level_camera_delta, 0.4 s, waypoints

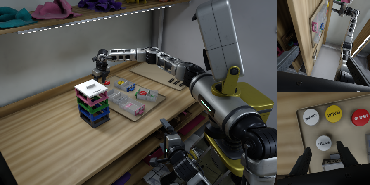R -245 651 1149, -20 97 15, 60 0 80, 58. L 105 592 629, -24 17 96, -4 -99 17, 110. Base. Camera 738, 0 53 85, 100 -1 0

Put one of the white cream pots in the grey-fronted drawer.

R495561501501501501500 L500500500 B500500500
